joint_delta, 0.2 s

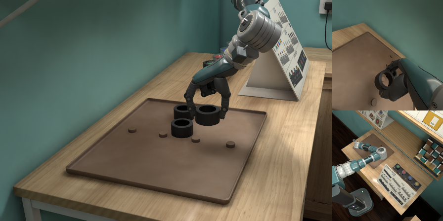R joints 27 86 -45 123 42 -92 114, 397 -435 101, 1 -1 -100, 28 -96 1, 51, tips 15 13 124, 24 80 126, 6 78 125, -10 42 56, -22 41 51. Torso joints 777. Base. Camera 1167 64 494, -71 -58 -39, -62 78 -3

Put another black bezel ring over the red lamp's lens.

R478609487516566552559485t501522496i499488499m500489498r500501499l501499501 B500500500
